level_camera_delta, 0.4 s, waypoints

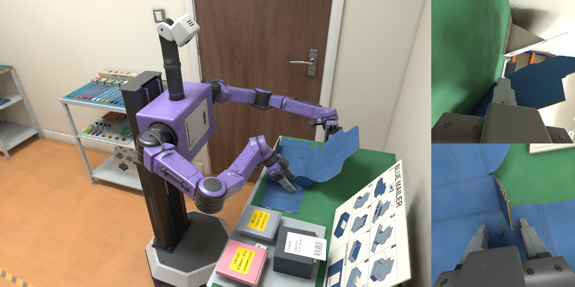R 248 839 957, 63 75 -22, -33 0 -94, 56. L 458 792 1126, -16 20 -97, -7 -98 -19, 0. Base. Camera 1641, -4 55 84, 100 7 0

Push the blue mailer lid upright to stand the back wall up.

R502507499499500499500 L437466495501517503500 B500500500
